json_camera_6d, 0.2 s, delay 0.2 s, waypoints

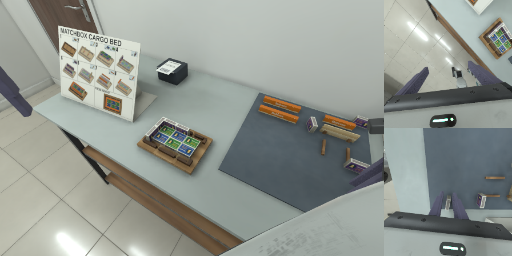R 425 156 456, -1 66 75, 62 -58 52, 27. L -379 -18 314, 0 67 74, 93 -28 25, 128. Base. Head -22 48. Camera 529, 0 -67 -74
{"right": {"position": [0.425, 0.156, 0.456], "rotation": [-0.785, -0.468, 0.405, 0.619, -0.584, 0.525], "gripper": 0.027}, "left": {"position": [-0.379, -0.018, 0.314], "rotation": [-0.376, -0.689, 0.620, 0.927, -0.281, 0.250], "gripper": 0.128}, "base": [0.000, 0.000, 0.000], "head": [-0.384, 0.839]}

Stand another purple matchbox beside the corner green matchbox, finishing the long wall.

{"right": {"position": [0.471, 0.190, 0.455], "rotation": [-0.780, -0.465, 0.418, 0.626, -0.580, 0.522], "gripper": 0.027}, "left": {"position": [-0.380, -0.017, 0.314], "rotation": [-0.376, -0.689, 0.619, 0.927, -0.281, 0.250], "gripper": 0.128}, "base": [0.000, 0.000, 0.000], "head": [-0.386, 0.840]}
